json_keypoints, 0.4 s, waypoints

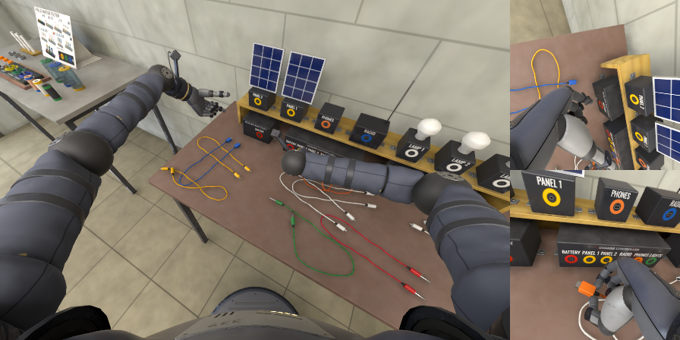R 603 -135 72, 34 25 -91, 59 -81 0, 4, tips 18 33 106, 19 60 108, 7 45 63, -10 43 56, -22 42 50. L 755 112 231, 9 -96 -25, -43 -26 87, 71, tips 15 12 123, 15 -104 124, 6 -44 74, -10 -40 66, -21 -39 60. Base. Head 0 53. Camera 125 0 655, 61 0 -80, 0 -100 0
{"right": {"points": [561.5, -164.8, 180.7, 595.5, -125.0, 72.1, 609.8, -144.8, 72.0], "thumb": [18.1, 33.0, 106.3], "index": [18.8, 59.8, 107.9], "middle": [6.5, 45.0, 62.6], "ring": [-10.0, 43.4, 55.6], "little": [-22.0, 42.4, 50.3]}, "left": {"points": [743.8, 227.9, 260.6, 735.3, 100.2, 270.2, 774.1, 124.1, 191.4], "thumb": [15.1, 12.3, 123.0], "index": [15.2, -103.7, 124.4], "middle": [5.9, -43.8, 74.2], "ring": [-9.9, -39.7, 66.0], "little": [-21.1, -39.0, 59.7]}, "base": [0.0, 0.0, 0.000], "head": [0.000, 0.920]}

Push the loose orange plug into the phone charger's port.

{"right": {"points": [569.0, -179.4, 203.5, 614.5, -154.1, 94.9, 620.5, -173.2, 94.8], "thumb": [18.6, 40.9, 101.4], "index": [20.1, 51.0, 103.1], "middle": [6.6, 44.8, 61.7], "ring": [-10.4, 43.5, 55.3], "little": [-21.5, 41.8, 50.3]}, "left": {"points": [744.2, 228.2, 260.8, 735.7, 100.5, 270.5, 773.6, 124.5, 191.0], "thumb": [15.1, 12.0, 123.1], "index": [15.1, -105.7, 124.2], "middle": [6.1, -43.6, 73.9], "ring": [-10.0, -39.8, 65.7], "little": [-20.9, -39.3, 59.2]}}
